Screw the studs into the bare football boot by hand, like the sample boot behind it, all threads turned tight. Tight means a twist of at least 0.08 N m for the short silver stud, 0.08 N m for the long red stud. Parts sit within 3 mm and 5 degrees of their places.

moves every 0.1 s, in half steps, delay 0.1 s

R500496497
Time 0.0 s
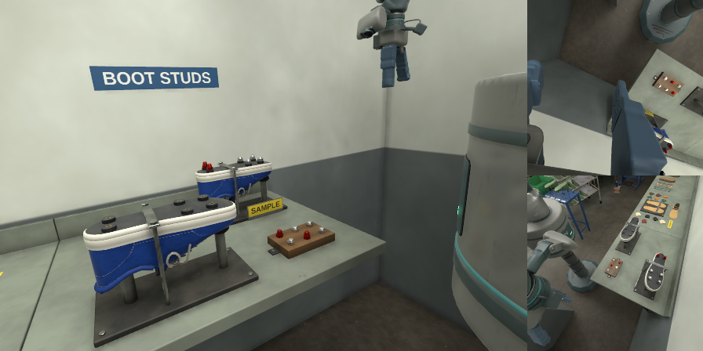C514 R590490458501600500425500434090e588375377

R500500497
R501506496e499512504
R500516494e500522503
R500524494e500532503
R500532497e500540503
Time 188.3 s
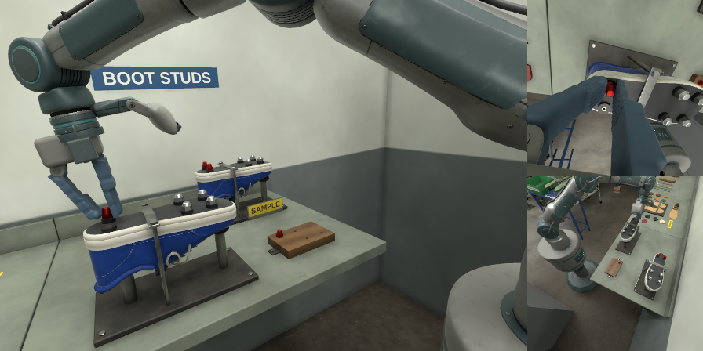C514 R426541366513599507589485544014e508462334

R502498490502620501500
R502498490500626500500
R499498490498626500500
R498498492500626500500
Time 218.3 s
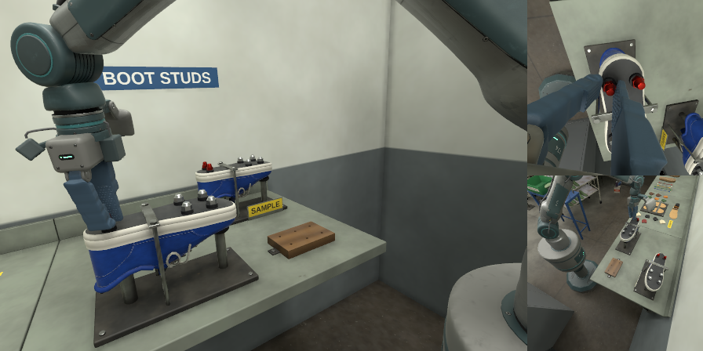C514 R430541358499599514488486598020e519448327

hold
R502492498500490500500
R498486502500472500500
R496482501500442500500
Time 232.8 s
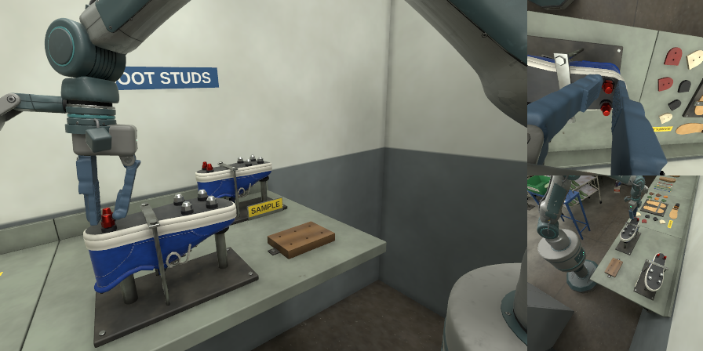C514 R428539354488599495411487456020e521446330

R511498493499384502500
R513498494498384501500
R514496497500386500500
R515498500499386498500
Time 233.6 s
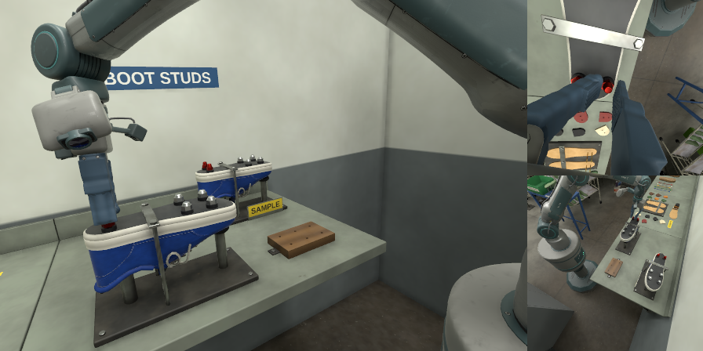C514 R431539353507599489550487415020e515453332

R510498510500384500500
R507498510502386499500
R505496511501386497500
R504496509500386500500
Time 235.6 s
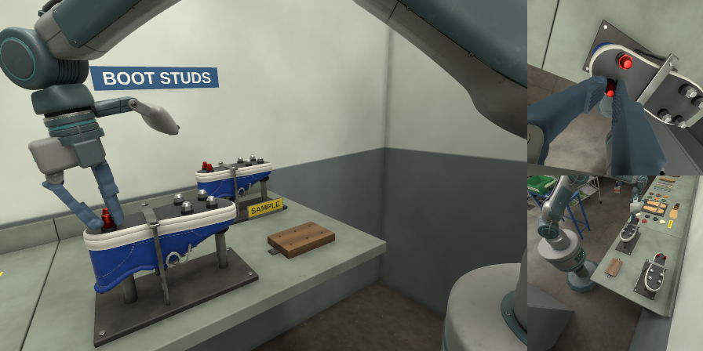C514 R432542357512599509578485560014e514453328

R507496490502626501500
R504496491499626502500
R501496490500626502500
R499496490500626502500
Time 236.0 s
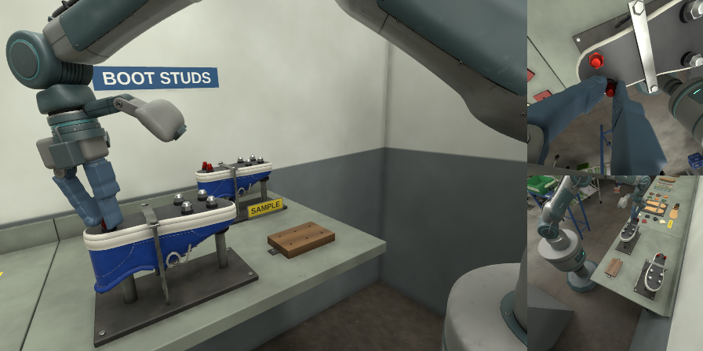C514 R432542355514599498596486477014e512455331

R498498492500626500500
R496498493498626501500
R496498496499626501500
R495498497500626500500
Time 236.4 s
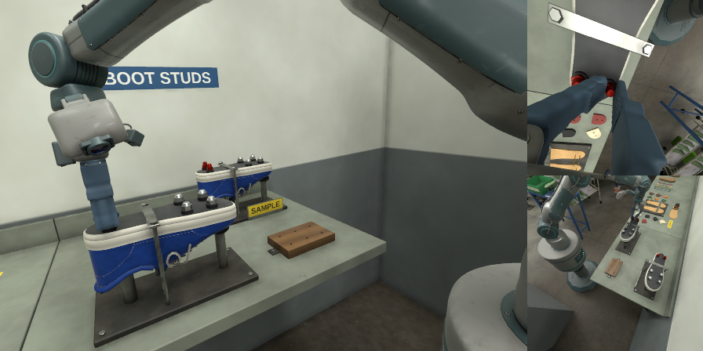C514 R431542353507599488542487410014e514454333

R494498498500624500500
R496498501502624500500
R496498502502626502500
R497498505501626502500
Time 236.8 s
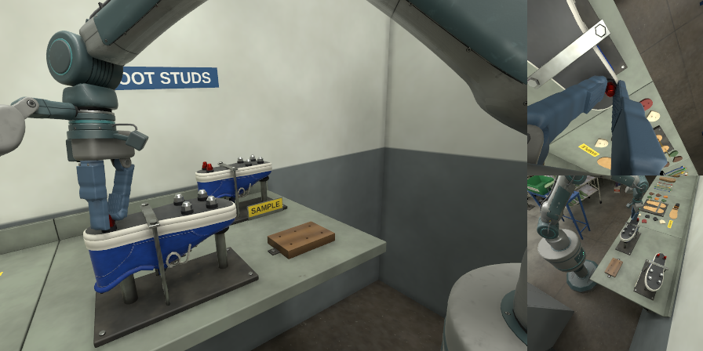C514 R429542353495599488457487410014e518450333

R499498505501626502500
R500498506500626500500
R502498508500626500500
R503498508500626500500
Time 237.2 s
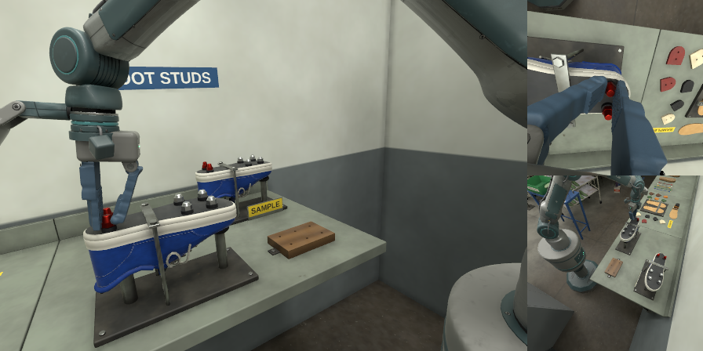C514 R428542355487599497403487478014e521446330

R505498507502624500500
R507496507502624500500
R508496506502626499500
R510496506500626500500
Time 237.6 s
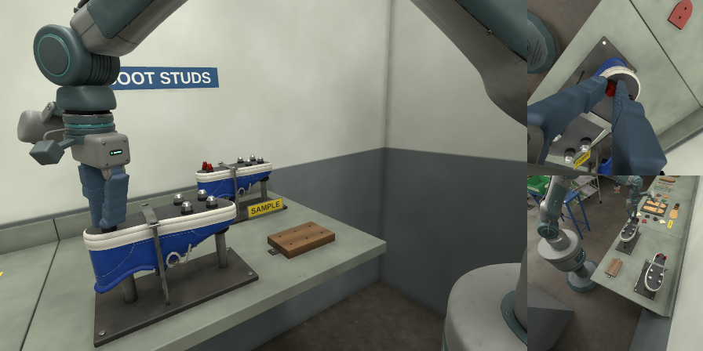C514 R428542357490599509422487561014e521446328

R511496503501618501510
R509496501502576501506
hold
R505498497501504498500
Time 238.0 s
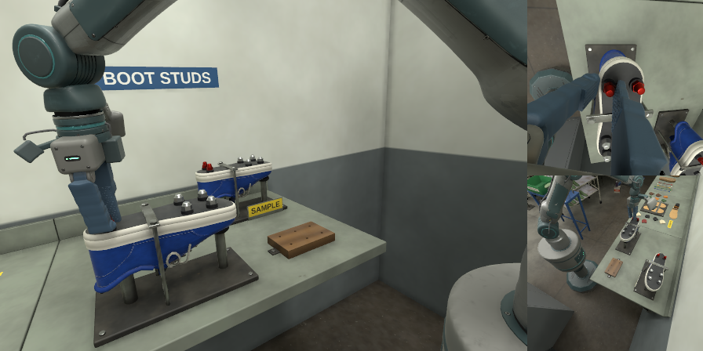C514 R429542358497599514477485596021e519447327

hold
hold
R500492500498478500500
R498486500498454500500
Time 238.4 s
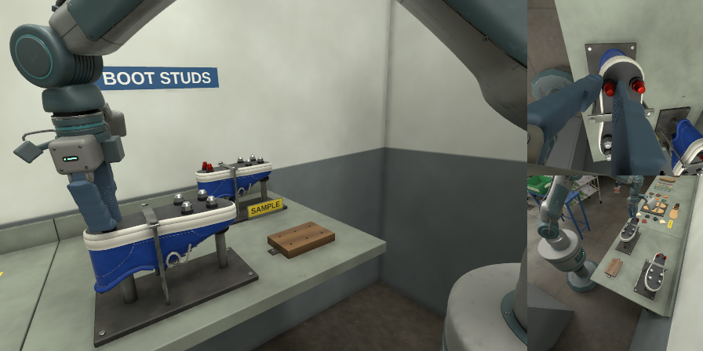C514 R430542358498599515477485596020e519448327

R494482498499422502500
R495486496499396502500
R495492492500382500500
R495496490500380500500
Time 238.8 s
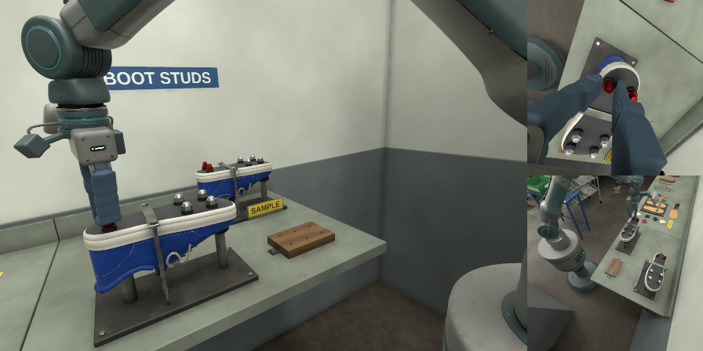C514 R428539357491599510427486567020e521446327

R498496490498378501500
R502496490498378501500
R504498489498380500500
R504498488498380500500
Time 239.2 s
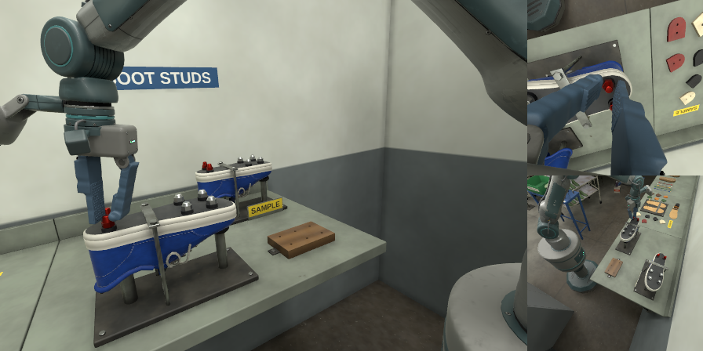C514 R427539355487599500402487488020e522445329

R507498489498378500500
R511496492498378499500
R513498493498380499500
R513498494497380500500
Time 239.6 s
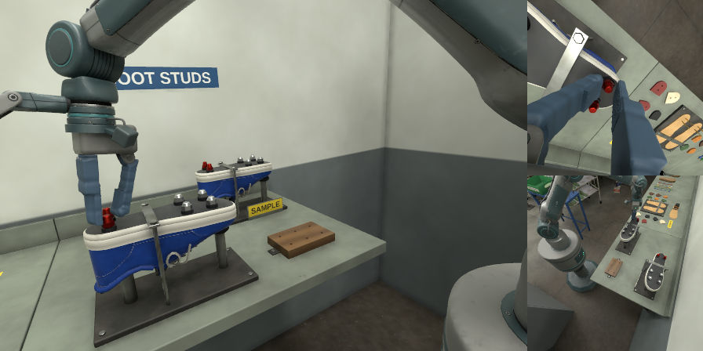C514 R428539353493599490445488417020e520448331

R514498497498380501500
R515496500500378500500
R514496502500378498500
R514498503500380498500
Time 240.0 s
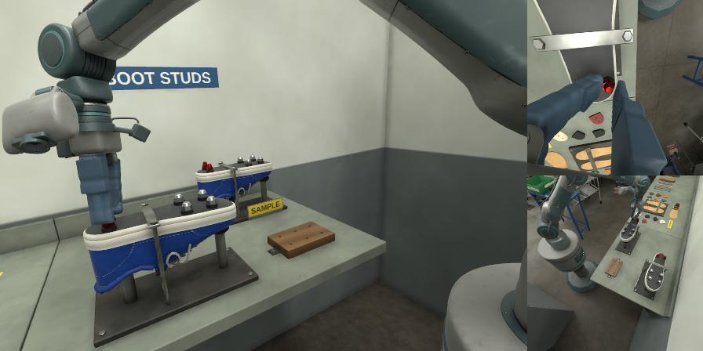C514 R431539353503599488527487404020e517451333

R512502507500380500500
R511504508500384500500
R508508506500408497500
R503510505502438499500
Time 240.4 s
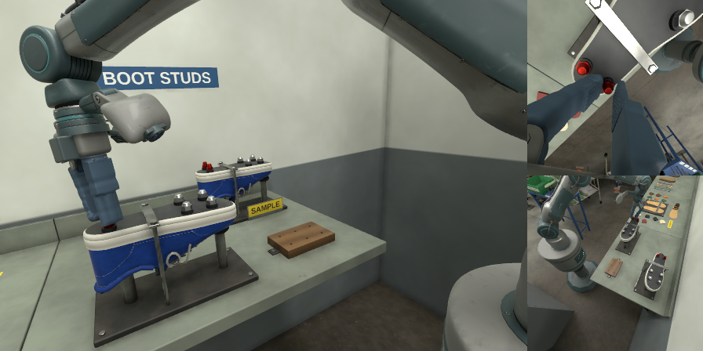C514 R433540354512599494588486455020e513454332

R503506503500468500500
hold
hold
hold
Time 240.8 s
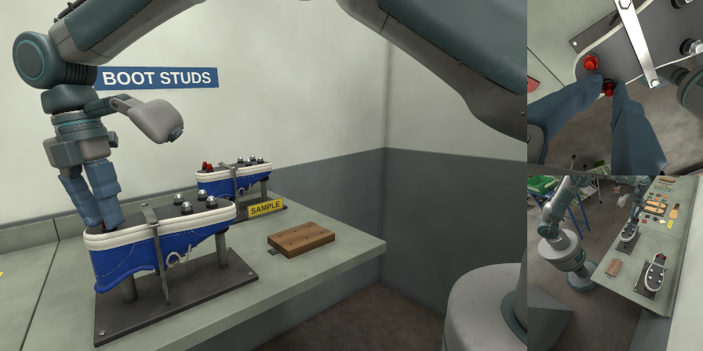C514 R433542355514599497596486474020e512455331

R502498500500500500487
hold
hold
hold
hold
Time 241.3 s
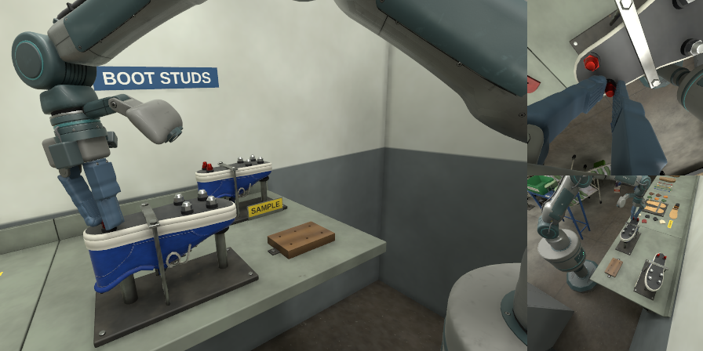C514 R432542355514599497596486474014e512456331

R506496499
R506496499500508500500
R503498495502544500500
R500498494502586499500
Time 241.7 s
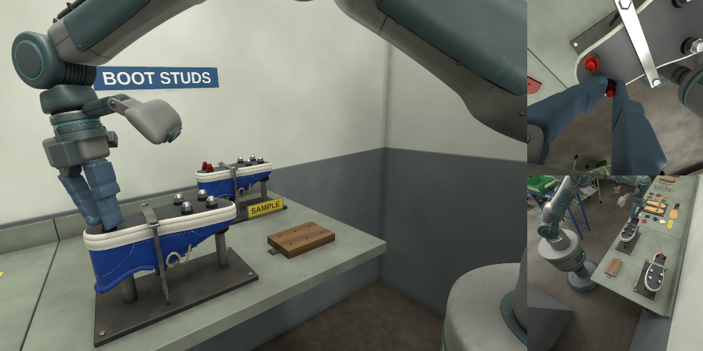C514 R432542355514599496594486470013e512456331

R497498492500610500500
R497498495498614501500
R496498496499612501500
R495498496502612501500
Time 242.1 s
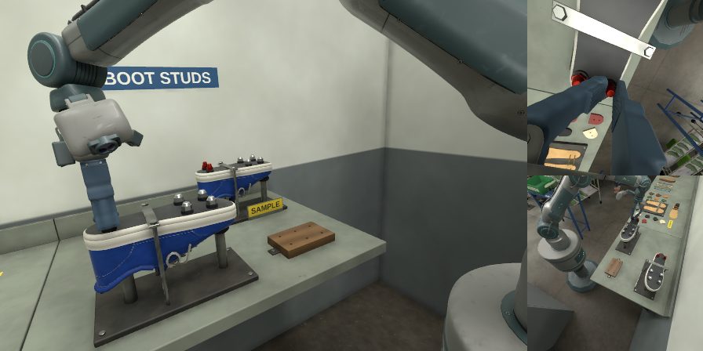C514 R431542353507599489548486413013e513455333

R496498498502612501500
R496498501500612500500
R496498502500612500500
R496498503500612500500
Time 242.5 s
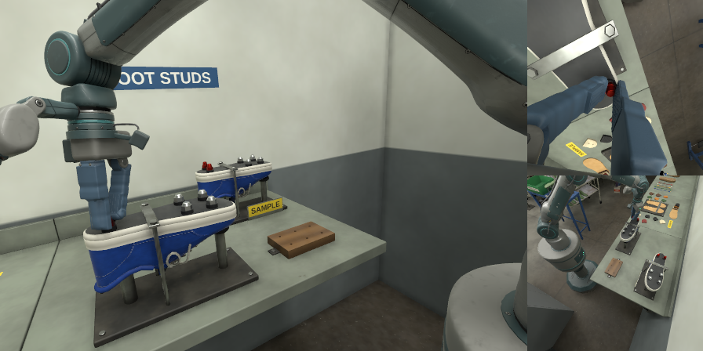C514 R429542353497599487471487405013e517451333

R498498505501612502500
R499498506501614502500
R500498506501614501500
R503498507500612500500
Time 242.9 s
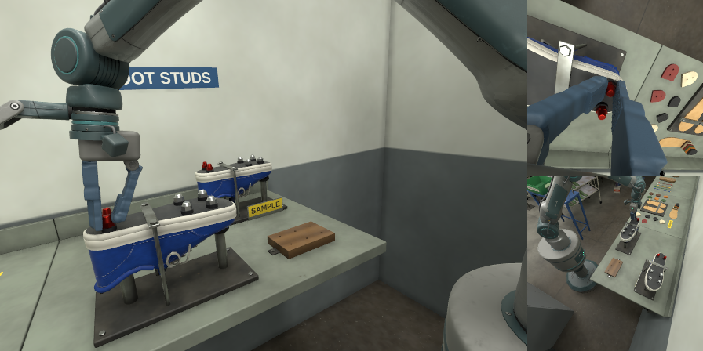C514 R428542354488599494412487455013e521447331

R503498508500612500500
R505498507500612500500
R506498506502612500500
R507498507502610500500
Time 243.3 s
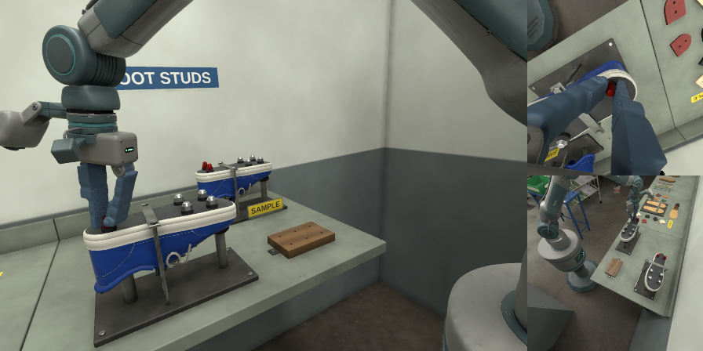C514 R428542356487599504406486532013e522445329

R508498503502596499500
R508498502500578500500
R507498502500560500500
R506498499500544500500
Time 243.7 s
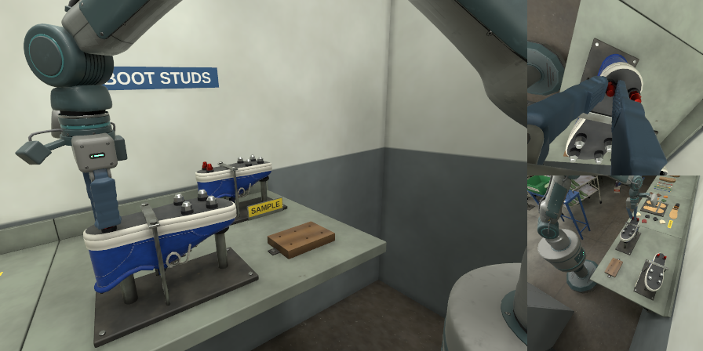C514 R429542357492599512443486581013e521446327

R506500499501526498500
hold
hold
hold
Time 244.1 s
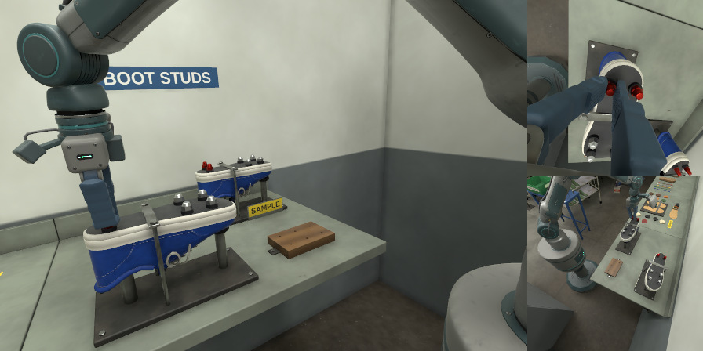C514 R429542357494599514456485589013e520447327

R504500497498500499510
hold
hold
hold
R505494496
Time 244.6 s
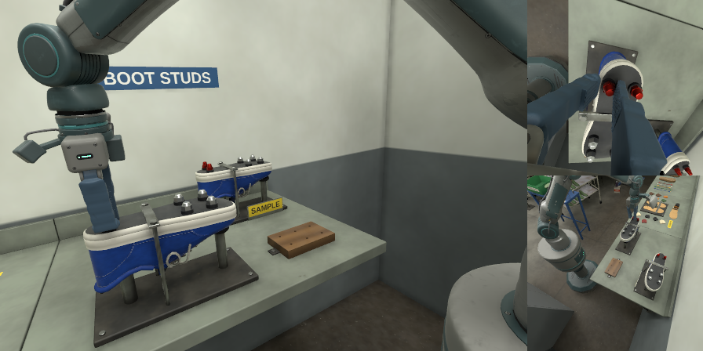C514 R429542358494599513456485589023e520447327

R505482496
R505464496
R507446495
R513432496498500499517
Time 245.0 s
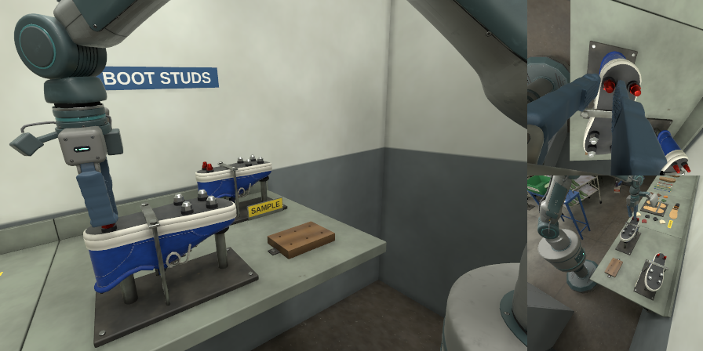C514 R429538357494599513456486589023e521446327

R518424496493500496500
R527418496491500495537
R536414491489500495500
R545418487489500495500
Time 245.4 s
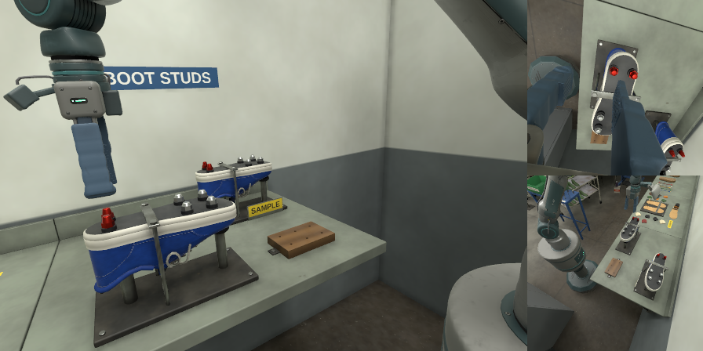C514 R433522356496600509456491590060e525442326

R547426486489500495500
R545444486491500496500
R537460487493500496500
R526476493
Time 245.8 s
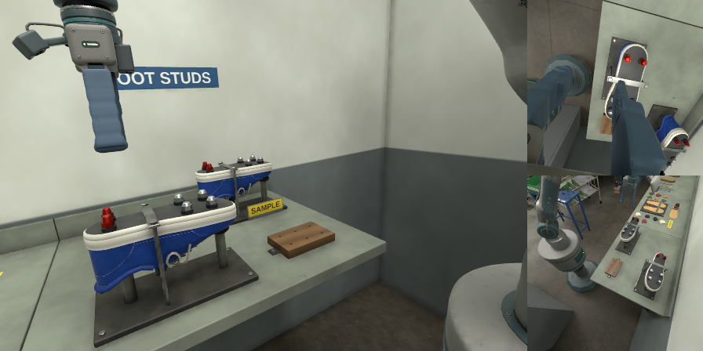C514 R442509353499600502456498590060e532437326

R515488496
hold
hold
hold
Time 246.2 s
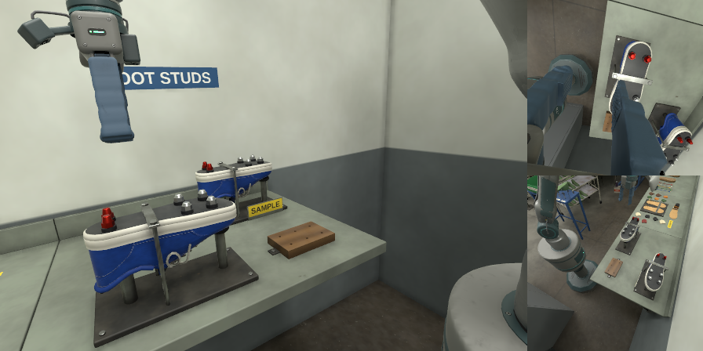C514 R444507352500600501456499590060e535436325

hold
hold
hold
hold
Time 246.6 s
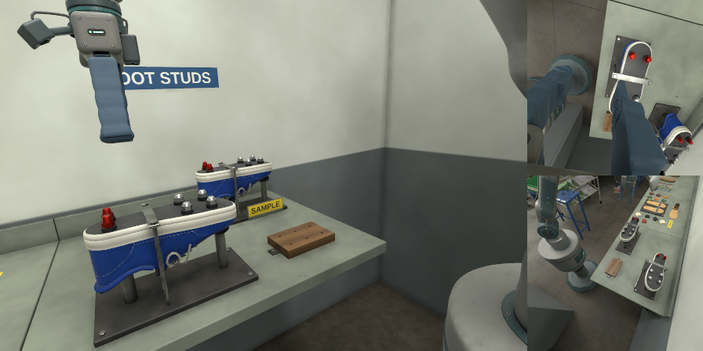C514 R444507352500600501456500590060e534436325

hold
hold
hold
hold
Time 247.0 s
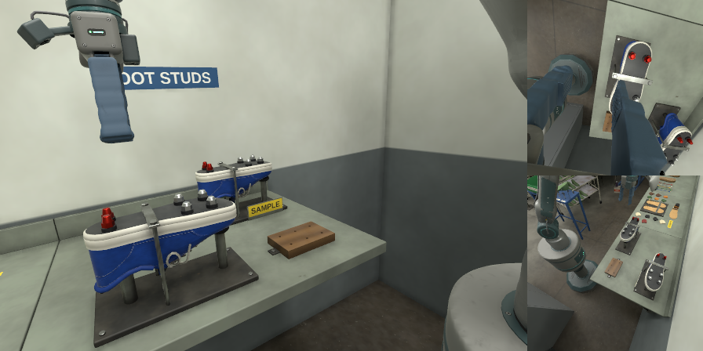C514 R444507352500600501456500590060e534436325

done
